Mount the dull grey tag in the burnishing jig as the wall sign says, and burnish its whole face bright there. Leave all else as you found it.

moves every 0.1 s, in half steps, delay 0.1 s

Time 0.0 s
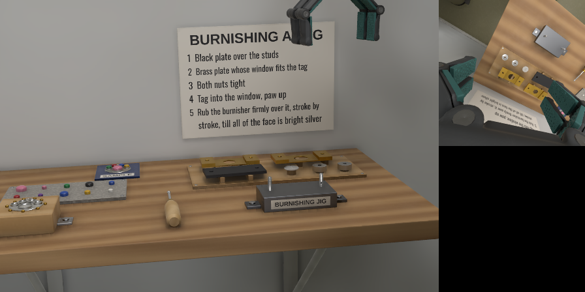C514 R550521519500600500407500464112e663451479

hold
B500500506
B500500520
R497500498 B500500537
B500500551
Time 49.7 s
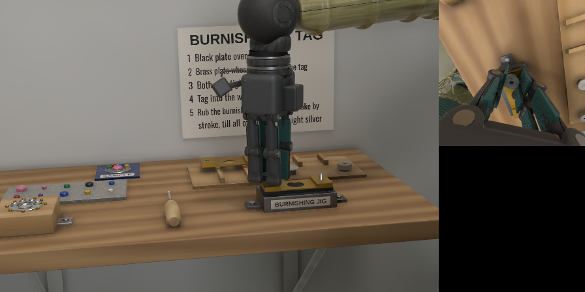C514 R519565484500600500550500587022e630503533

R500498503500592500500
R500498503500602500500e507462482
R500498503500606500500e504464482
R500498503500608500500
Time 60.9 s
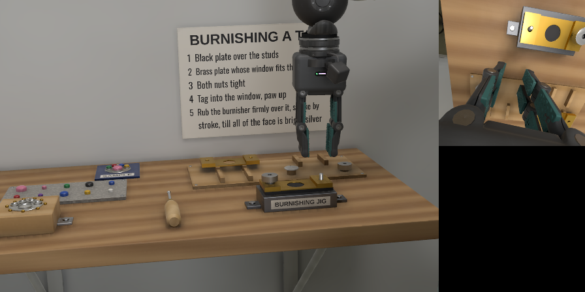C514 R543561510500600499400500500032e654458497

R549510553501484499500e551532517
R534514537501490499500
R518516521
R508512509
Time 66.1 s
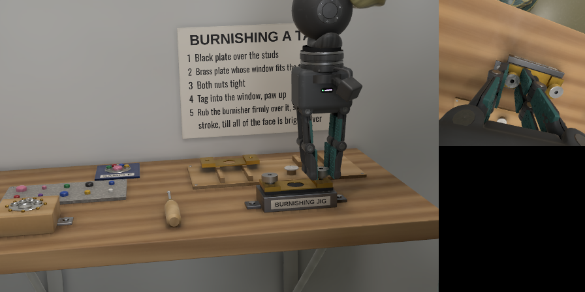C514 R539564487500600500401500487022e647453492

R500502500501524501500
R500502500500550500500e488474467
R500502500500570500500
R499502501500582500500e474456439
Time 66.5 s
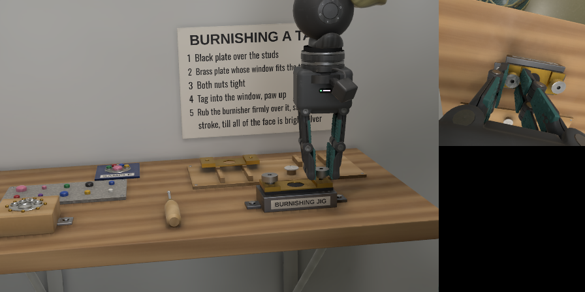C514 R539564487500600500400500505022e646450489

R499502501501586499500
R499502501501582499500e464456432
R499502501501552499500
hold
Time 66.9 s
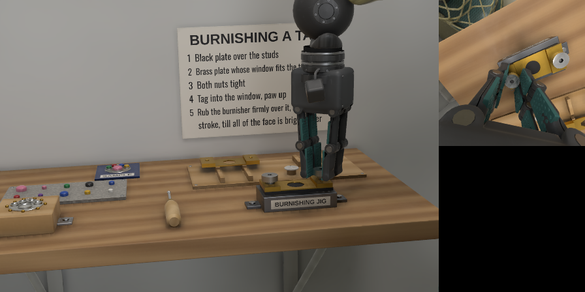C514 R539564487500600499422500562022e640441475

R497502503501504501500
hold
hold
R500500500500500500500
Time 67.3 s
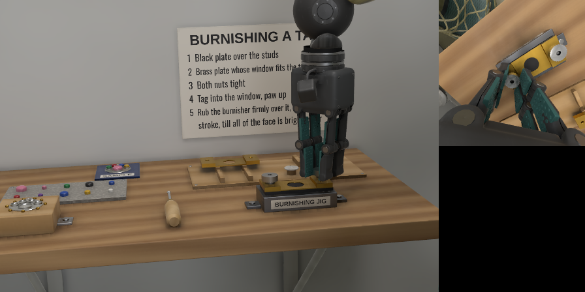C514 R539564487500600500427500568022e639439473

hold
hold
hold
R499500501500476500510
R497502503501448501508e519526545
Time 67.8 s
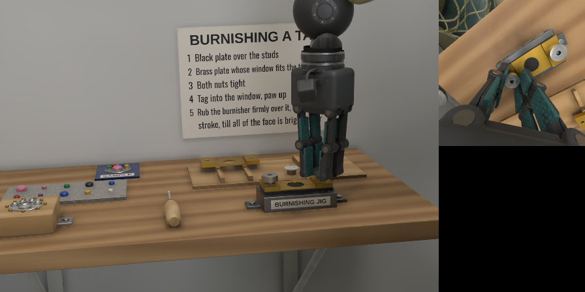C514 R539564487500600500427500569022e639439473

R499502501501422501500
R500500500500400500500e536556580
R499498499500392500500e536564585
R500500500500390500500e529564581
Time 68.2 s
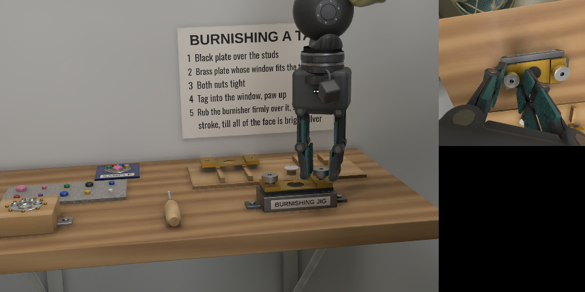C514 R539564487500600500402500520030e645447486

R500500500501392499500e523562572
R500500500501390499500
R500502500500392500500e518560558
R499500499500390500500
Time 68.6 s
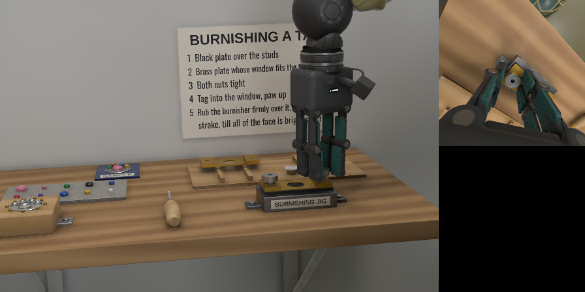C514 R539564488500600500419500441030e650461501

R500500500500390500500e509556550
R500500500500390500500
R500502500500392500500e507552544
R499500499500392500500
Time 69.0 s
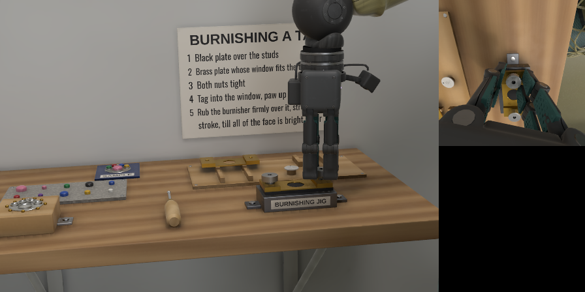C514 R539564488500600500490500401030e653473512

R499500499500390500500e504550535
R500500500501390501500
R500500500501392501500e501544530
R499500499501392499500
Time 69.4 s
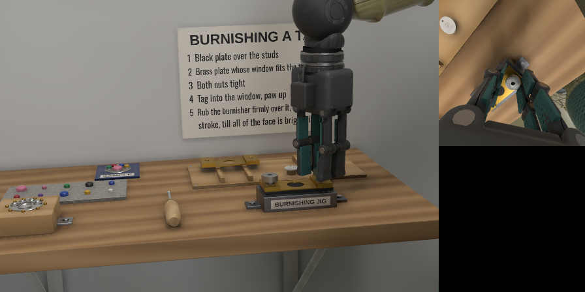C514 R539564488500600500567500425030e653484520

R499502499501392499500e496542527
R500500500500394500500
R503500500500396500500e501540521
R499500499500396500500
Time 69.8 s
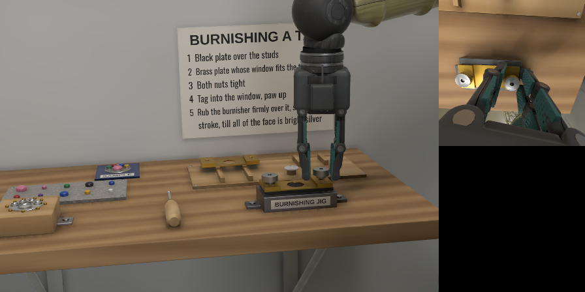C514 R539564488500600500600500497030e653492526

R499500499500396500500e496534518
R500500500500396500500
R500500500500396500500e494534517
R499500499501396499500
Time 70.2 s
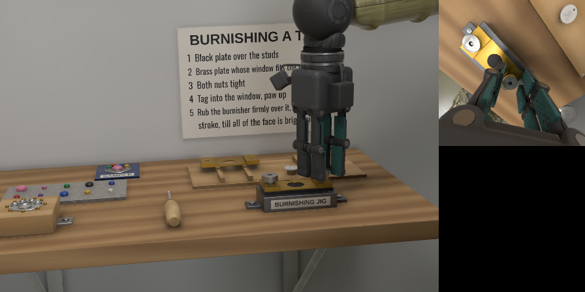C514 R539564488500600500572500569030e652500530

R500500500503424500500
R500500500500466500500e500514506
R500500500500492500500
hold
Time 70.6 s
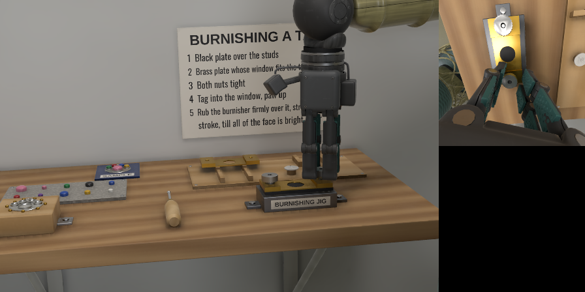C514 R539564488500600500526500597030e652505532

R499500499500500500470
R499500499500516500500
R499500501500538500500
R500500506500564500500e506482492
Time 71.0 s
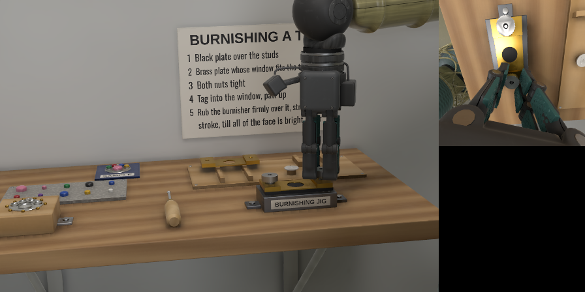C514 R539564487500600500530500596021e651504532

R500500506500588500500
R500500506500604500500e504470484
R500500506500608500500
R500500506500606500500e504466482
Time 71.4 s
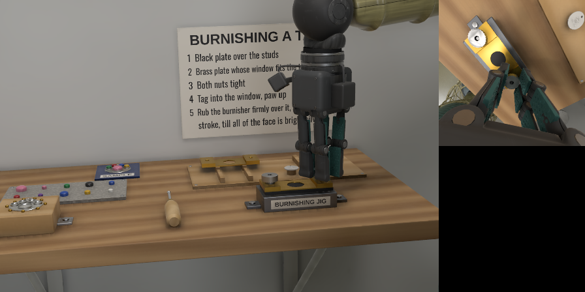C514 R539564487500600499578501562021e652499529

R500500506501606499500
R499500504501606499500e500464480
R499500504501608499500
R499500504500608500500e502460476
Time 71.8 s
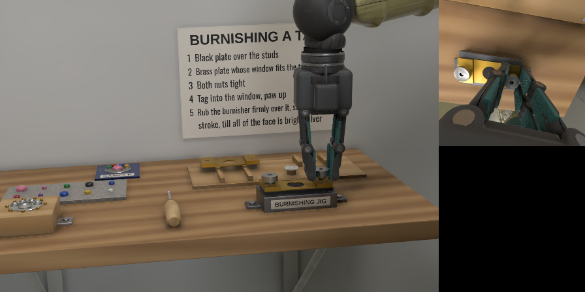C514 R539564487500600499599500488021e653492525

R499500504500610500500
R499500504500610500500e500458472
R499500504501612499500
R499500504499612499500e496454467
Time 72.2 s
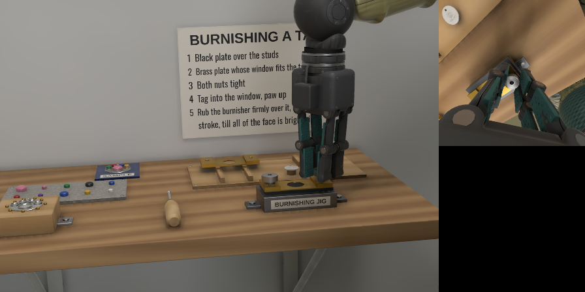C514 R539564487499600500560500420021e653483520

R499500504499612499500
R499500504500612500500e495450460
R499500504500612500500
R499500504500612500500e491446453
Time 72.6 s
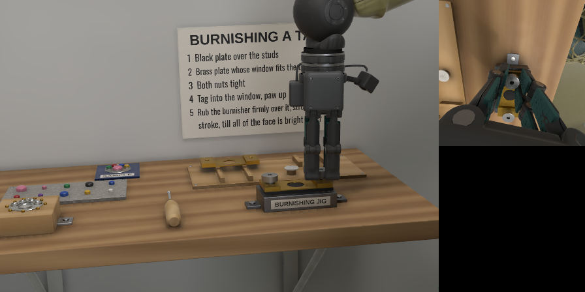C514 R539564487500600500481499402021e653472512

R499500504501612499500
R499500504500612500500e484442443
R499500504500612500500
R499500504500612500500e477440433
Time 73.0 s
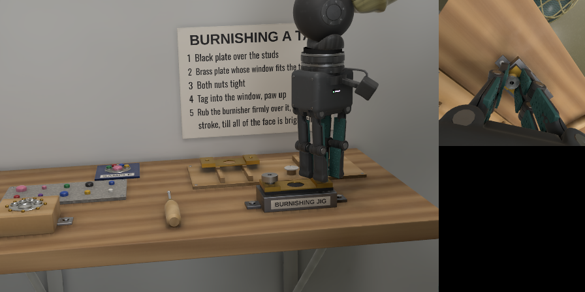C514 R539564487500600500414499448021e650460501

R499500504501612499500
R499500504501612499500e467438420
R499500504501612499500
R499500504500598500500e464448420
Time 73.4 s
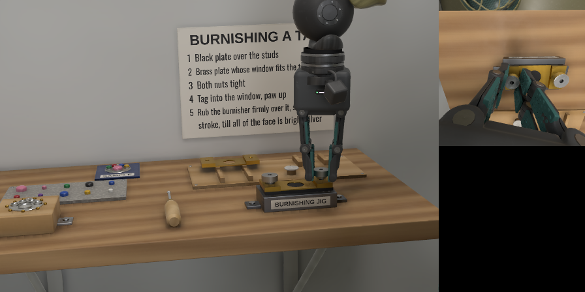C514 R539565487500600500404500528021e644447486

R499500504501558499500
hold
hold
R500500500500500500500
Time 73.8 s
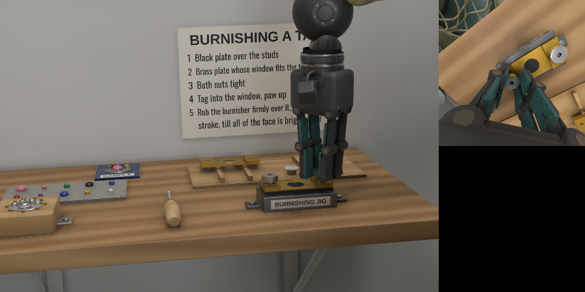C514 R539565487500600500426500568021e639441475

hold
hold
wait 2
R500500503500478500510
R499500504501452501509e521526541
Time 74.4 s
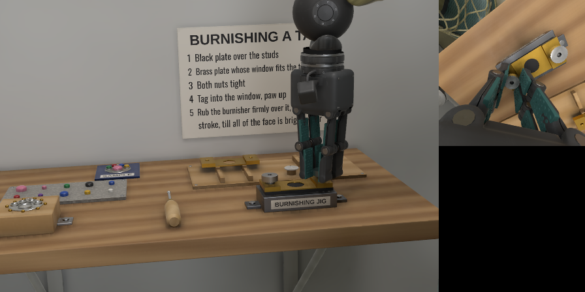C514 R539565487500600500425500566021e639440475

R500500503501424501500
R500500500500402500500e532554578
R500500500501392499500e532562584
R500500500501390499500
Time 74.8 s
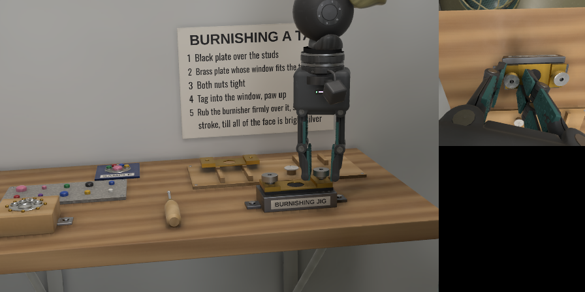C514 R539564487500600500400500509030e645448487

R500500500500392500500e523562570
R499500499500392500500
R500502500500390500500e516562560
R500500500500390500500
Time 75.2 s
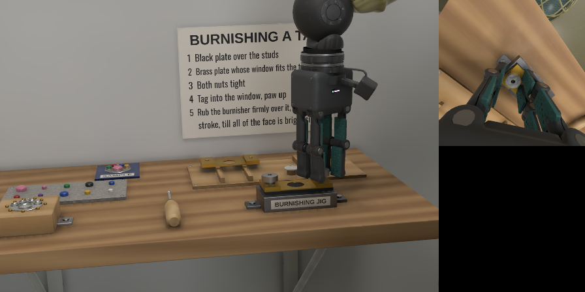C514 R539565488500600500426500433030e650462502

R500500500500392500500e509556550
R500500500500390500500
R500502500500390500500e504552541
R499500499503392500500e502552537
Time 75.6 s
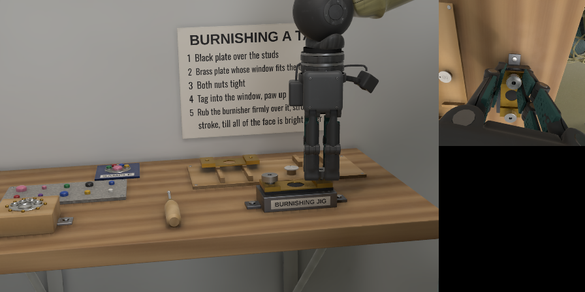C514 R539564488500600500500500400030e653474513

R499500499501392501500
R499500499500390500500e500546531
R500500500501392499500
R500502500501396499500e498540527
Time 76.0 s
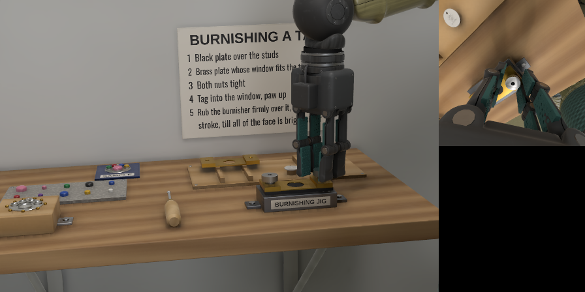C514 R539564488500600500574500433030e653485521

R500500497500396500500
R500500500500396500500e500538523
R500500500500396500500
R499500499500396500500e497536520
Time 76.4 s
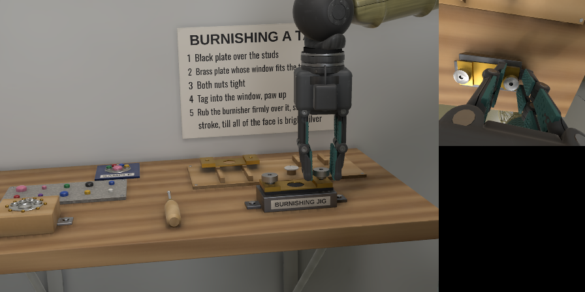C514 R539564488500600500600500505030e653493526

R499500499500396500500
R500500500501396499500e497536520
R500500500503396500500
R500500500500396500500
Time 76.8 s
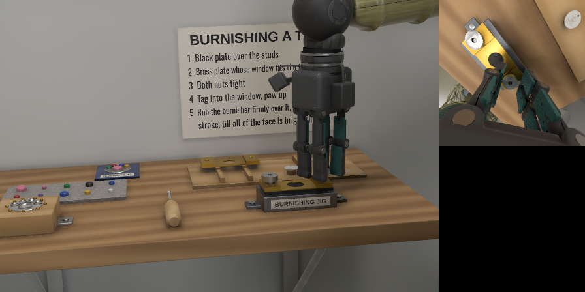C514 R539564487500600500566500575030e652500530

R500500500500420500500e497526511
R499500499500462500500
R500502500500490500500
R500500500
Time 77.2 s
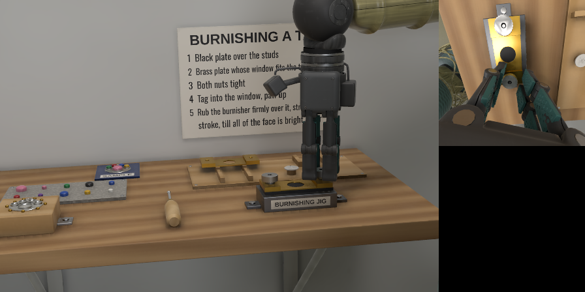C514 R539564488500600500526500597030e651506532

hold
R499500499500514500470
R499500499500536500500
R499500501500562500500e500482492
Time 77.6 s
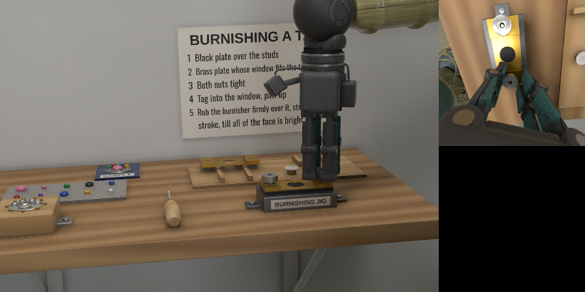C514 R539565487500600500533500595023e652505532

R500498506500586500500
R500498506500600500500e504470484
R500498506500606500500
R500498506500606500500e504466482
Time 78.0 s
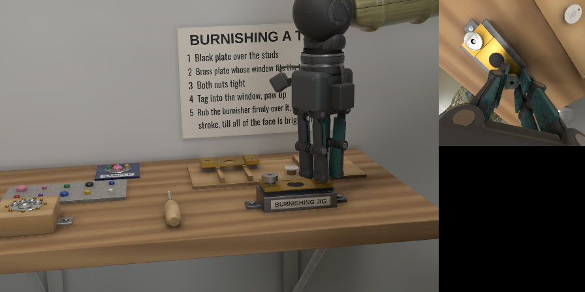C514 R539565487500600499583501556021e652500530

R500498506501606499500
R500498506501606499500e503464480
R500500506500606500500
R500500506500608500500e502462476
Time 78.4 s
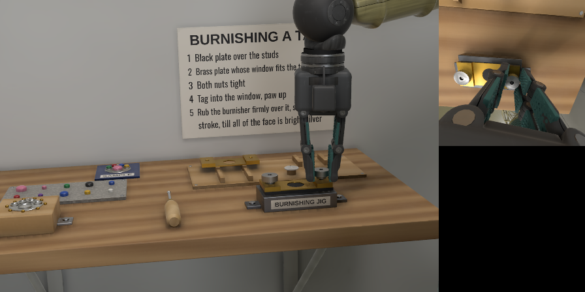C514 R539565487500600499598500480021e653493526

R500500506501610499500
R500500506501610499500e499458473
R499500504501612499500
R499500504499612499500e497454469
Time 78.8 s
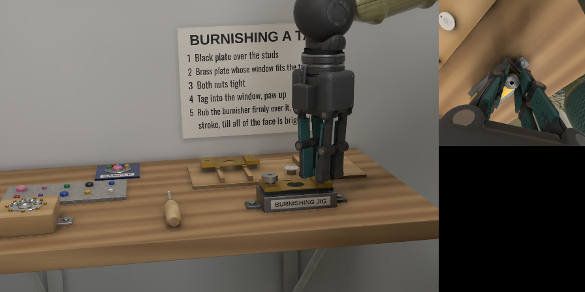C514 R539565487499600500553500415021e653484520

R499500504499612499500
R499500504500612500500e495450463
R499500504500612500500
R499500504499610499500e492448455
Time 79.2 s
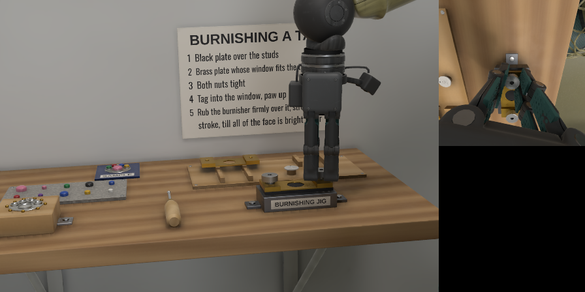C514 R539565487499600500472500404021e653474513

R499500504499612499500e488446450
R499500504501612499500e486442446
R499500504501610499500
R499500504500610500500e479438433
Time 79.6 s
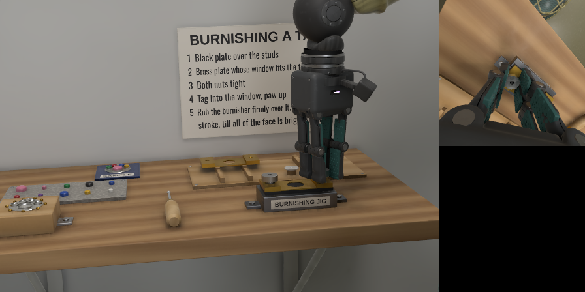C514 R539565487500600500410500456021e650462502

R499500504500612500500e475438429
R499500504501612499500e470438423
R499500504501612499500
R499500504500602500500e463444419
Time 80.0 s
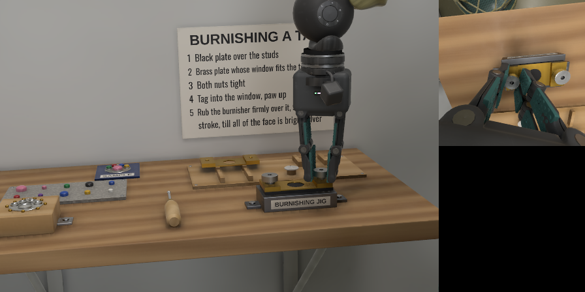C514 R539565487500600500407500536021e645449488

R499500504501562499500
hold
hold
R500500500500500500500
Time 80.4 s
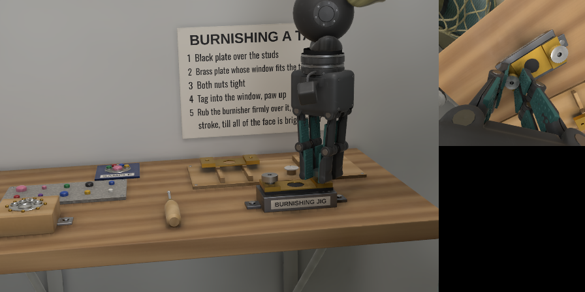C514 R539565487500600500427500568021e640441477

hold
hold
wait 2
R500500503500478500510
R499500504500450500509e518526541
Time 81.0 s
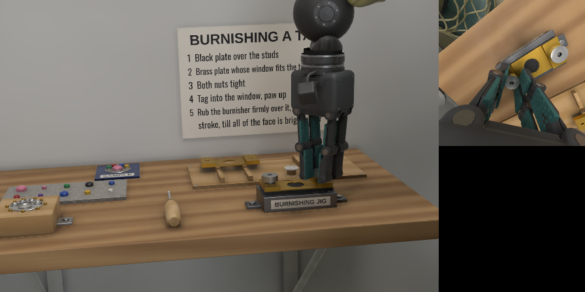C514 R539565487500600500425500566021e640441476

R500500503500422500500e528544565
R500500500500402500500e533556577
R500500500503394500500e530560577
R500500500503390500500
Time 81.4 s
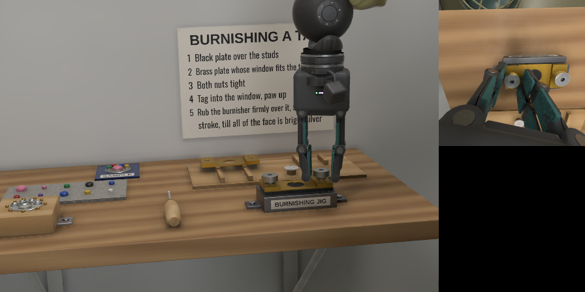C514 R539565488500600500400500509030e646450489

R499500499500390500500e522562568
R499500499500392500500
R499500501500392500500e515560558
R500500500500392500500
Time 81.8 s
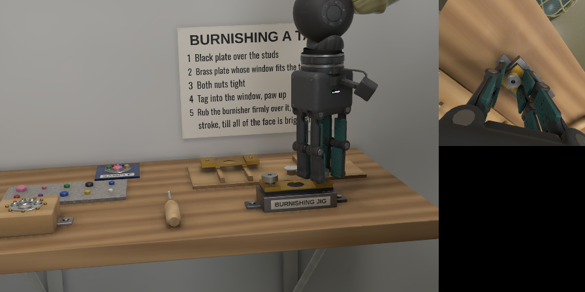C514 R539565488500600500426500433030e651463503

R500502500500390500500e508556548
R499500499500390500500e507554544
R499500499501390499500
R500500500501392499500e504548535
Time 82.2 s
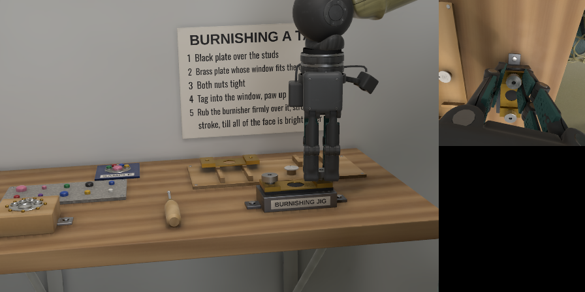C514 R539565488500600500500500400030e653475514

R500500500500392500500
R500502500500390500500e503546531
R499500499501392501500
R500500497500396500500e500540525
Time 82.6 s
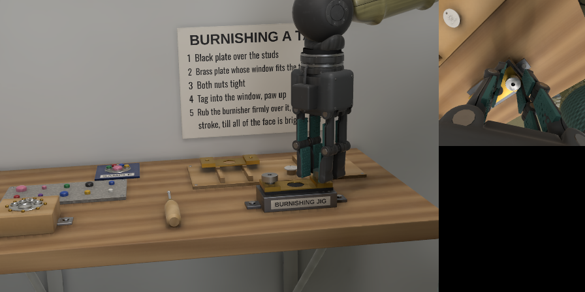C514 R539565488500600500574500433030e653485521

R501500499500396500500
R500502503500396500500e497538523
R500500500501396499500e496536521
R499500499501396499500
